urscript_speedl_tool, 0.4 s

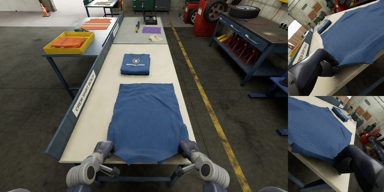R 192 665 237, -3 99 15, -18 -15 97, 0, tips 14 44 124, 22 51 126, 4 50 127, -13 47 122, -28 49 109. L -168 665 235, 2 99 15, -17 15 -97, 0, tips 15 -44 124, 22 -53 126, 6 -51 127, -12 -47 122, -28 -49 110. Base. Head 0 46. Camera 704, 0 72 70, 100 0 0

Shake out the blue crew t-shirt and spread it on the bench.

speedl(in_tool([0.001, -0.010, 0.030, 0.03, -0.01, 0.00]), a=5) # right
rq_move(255) # right
set_thumb([0.000, 0.000, 0.000]) # right
set_index([0.000, 0.000, 0.000]) # right
set_middle([0.000, 0.000, 0.000]) # right
set_ring([0.000, 0.000, 0.000]) # right
set_little([0.000, 0.000, 0.000]) # right
speedl(in_tool([0.002, 0.010, 0.029, -0.03, 0.00, 0.00]), a=5) # left
rq_move(255) # left
set_thumb([0.000, 0.000, 0.000]) # left
set_index([0.000, 0.000, 0.000]) # left
set_middle([0.000, 0.000, 0.000]) # left
set_ring([0.000, 0.000, 0.000]) # left
set_little([0.000, 0.000, 0.000]) # left
set_base([0.000, 0.000, 0.000])
set_head([0.00, 0.00])
